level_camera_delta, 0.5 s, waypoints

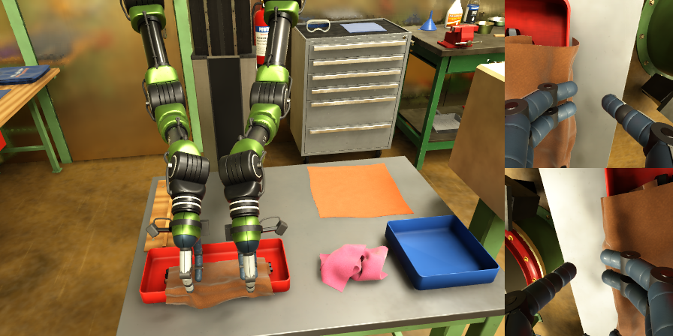R -154 624 537, 1 94 -34, -1 34 94, 24, tips 0 -21 146, 12 20 146, -12 20 147. L -30 630 542, 2 98 -20, 9 -20 -98, 24, tips 0 22 146, 12 -20 147, -12 -20 147. Base. Camera 1560, -2 54 84, 100 4 0

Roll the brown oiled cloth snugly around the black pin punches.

R496495516516500500516t500492500i500508500m500508500 L498494515508500500514t500507500i500493500m500493500 B500500500
